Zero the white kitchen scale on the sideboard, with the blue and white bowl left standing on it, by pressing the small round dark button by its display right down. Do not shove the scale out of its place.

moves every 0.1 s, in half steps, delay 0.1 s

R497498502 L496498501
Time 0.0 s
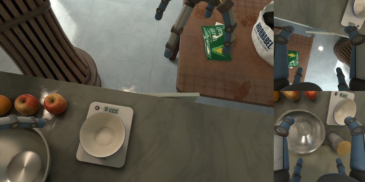C566 R430610258519598499565487426195t500390679i609500679m500609679r391500679e320581271 L545601342501599484436489424195t500610679i610500679m500390679r390500679e533548457

Lt500491504i495500502m500505502r505500502
R497498500 Lt500455512i483498507m500517507r517499507
Lt500417508i445496512m499555512r555498512
Lt500390488i433495509m499567510r567497510
Lt500406472i435497503m499565503r565497503
Lt500444474i462498498m500537499r537498499
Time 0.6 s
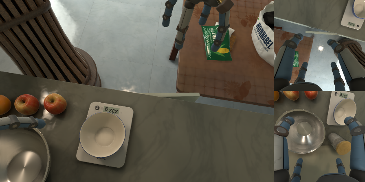C566 R429610258519598499565487426195t500390679i609500679m500609679r391500679e320581271 L544601342501599484436489424080t500531689i568496691m499432691r432498691e533548457

Lt500479486i493499500m500511499r511499499
Lt500494495i500500499m500500499r499500499
Lt500502501i497502491m500504490r504501490
Lt500513509i492504470m501507469r507503469
Lt500519513i498505450m501502449r501503449
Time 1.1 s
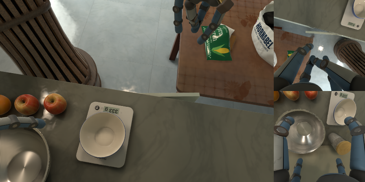C566 R429610258519598499565487426195t500390679i609500679m500609679r391500679e320581271 L544601342501599484436489424000t500476663i534495688m499467688r467497688e533548457

Lt500516511i505503456m501497455r493503456
Li510502471m501503466r490501472
Lt500508504i506500492m500495492
Lt500506503i504500496m500495496r497500496
Li502500498m500496497r498500498
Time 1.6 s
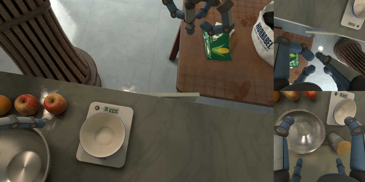C566 R429610258519598499565487426195t500390679i609500679m500609679r391500679e320581271 L544601342501599484436489424006t500495677i532500634m500469636r467500634e533548457

L490500500496500498500m500498496
L476504498491498494500
L456510495484496489500
L438516494478494487500
L424522492472494489500e497540540
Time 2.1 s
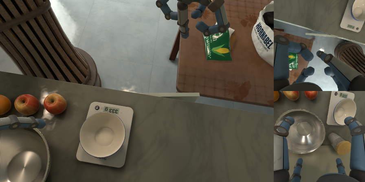C566 R430610258519598499565487426195t500390679i609500679m500609679r391500679e320581271 L540602341506597477436486424014t500500679i534500633m500466632r466500632e533550461

Re507500500 L413526488470494490500e495548536
L406530485471496494500e495558524
L404532482473498498500e496562511
L415530484478498501500e495556496
L432524486485498504500
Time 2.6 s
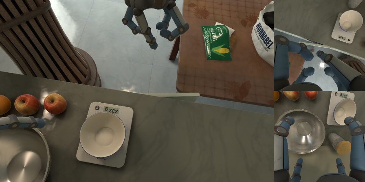C566 R429610258519598499565487426195t500390679i609500679m500609679r391500679e320581271 L517610336515587453438471427014t500500679i534500633m500466632r465500632e531564469

L444522489491500504500
R497500502 L447522490494500505500e492580479
L440524487495500506500e481622464
L435530484496500508500e471634454
L430534480496500508500e461630449
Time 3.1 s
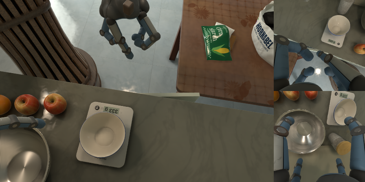C566 R429610258519598499565487426195t500390679i609500679m500609679r391500679e320581271 L500616332512583445441462429014t500500679i534500633m500466632r465500632e529584465

L422542476497502510500e450628440
L420550473498500511500e441620439
L423558471500500510500e438606444
L431562472500500510500e433596455
L447560473499498508500e425596467
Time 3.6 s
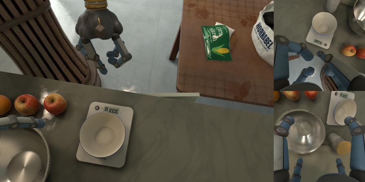C566 R429610258519598499565487426195t500390679i609500679m500609679r391500679e320581271 L479629325504582443445454430014t500500679i534500633m500466632r465500632e514618450

L465556476498498507500e419592476
L481548482499498506500e425574484
L492532489e444550489
L498514497e472522493
Le495506496
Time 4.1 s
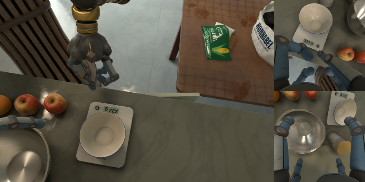C566 R429610258519598499565487426195t500390679i609500679m500609679r391500679e320581271 L470644319499582443449451430014t500500679i534500633m500466632r465500632e495640445

hold
hold
L498498501
hold
L497496502
hold
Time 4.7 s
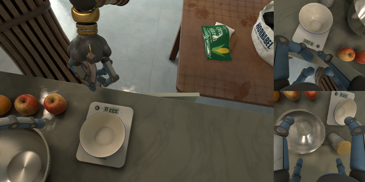C566 R429610258519598499565487426195t500390679i609500679m500609679r391500679e320581271 L470644318499582443449451430014t500500679i534500633m500466632r465500632e494641444

hold
hold
L501508492e482514489
L500520480e459530478
L498534471e442542473
